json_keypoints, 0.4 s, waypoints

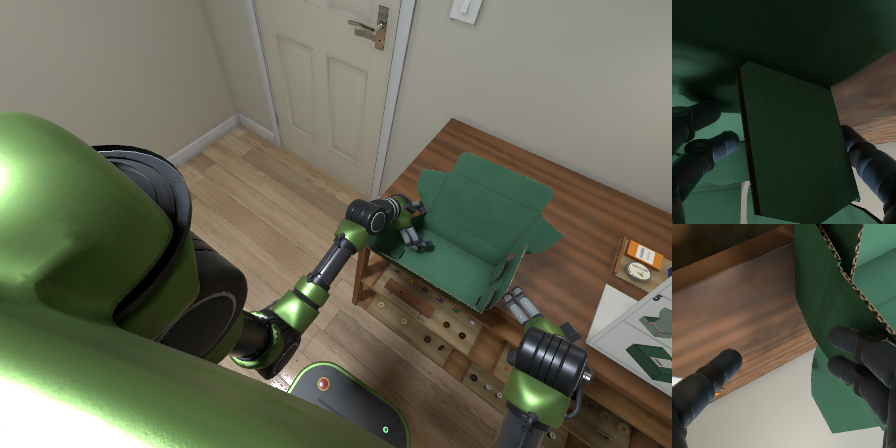R 484 -208 904, 76 22 -61, 6 91 40, 61, tips 0 -39 146, 12 39 147, -12 39 146. L 600 61 832, 33 -68 -65, 94 32 14, 71, tips 0 43 146, 12 -52 146, -12 -39 146. Base. Head 33 57. Camera 88 37 1550, 46 29 -84, 54 -84 0
{"right": {"points": [393.4, -233.8, 977.7, 482.0, -244.6, 887.9, 487.0, -170.7, 920.4], "thumb": [0.0, -39.1, 145.5], "index": [11.5, 39.1, 147.2], "middle": [-11.5, 38.6, 146.1]}, "left": {"points": [560.2, 143.1, 910.7, 642.7, 76.1, 838.7, 557.3, 46.6, 826.1], "thumb": [0.0, 42.8, 145.9], "index": [11.5, -51.6, 145.6], "middle": [-11.5, -39.4, 146.5]}, "base": [0.0, 0.0, 0.000], "head": [0.570, 0.997]}

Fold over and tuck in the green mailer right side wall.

{"right": {"points": [378.2, -226.3, 968.4, 463.4, -242.0, 874.0, 482.8, -168.6, 922.0], "thumb": [0.0, -44.1, 145.5], "index": [11.5, 44.9, 146.1], "middle": [-11.5, 42.6, 146.1]}, "left": {"points": [558.8, 142.9, 902.7, 635.2, 74.5, 829.7, 564.4, 50.6, 817.3], "thumb": [0.0, 41.3, 146.2], "index": [11.5, -45.4, 146.7], "middle": [-11.5, -39.3, 146.5]}}
